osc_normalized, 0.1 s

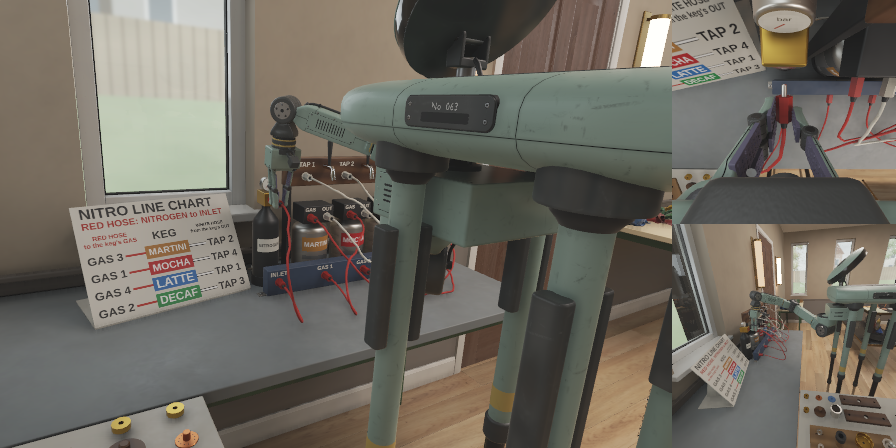R 765 31 1022, 14 0 -99, -1 -100 0, 19. Base. Camera -334 501 1271, 83 -50 -25, -50 -86 5

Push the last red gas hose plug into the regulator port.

[0.000, 0.000, 0.000, 0.000, 0.000, 0.000, 1.00, 0.000, 0.000, 0.000]
